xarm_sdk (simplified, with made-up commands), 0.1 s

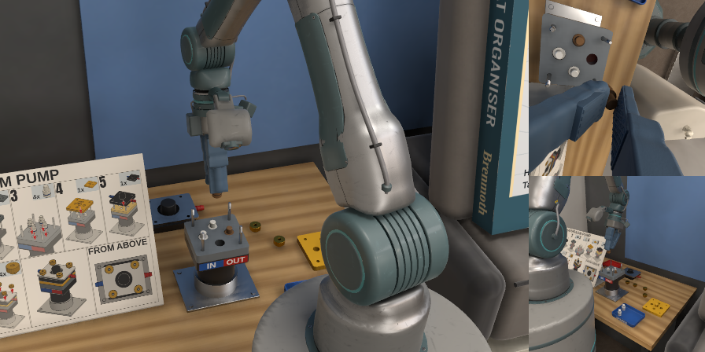R 437 127 274, -33 -1 -94, -94 -2 33, 10. Base. Camera -619 366 1086, 77 -24 -59, -26 -96 5
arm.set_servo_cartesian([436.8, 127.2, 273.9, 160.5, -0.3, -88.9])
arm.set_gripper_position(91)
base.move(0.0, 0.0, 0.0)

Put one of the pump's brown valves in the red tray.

arm.set_servo_cartesian([472.4, 154.2, 309.7, 159.8, -0.3, -99.9])
arm.set_gripper_position(72)
base.move(-0.1, 0.1, 0.0)
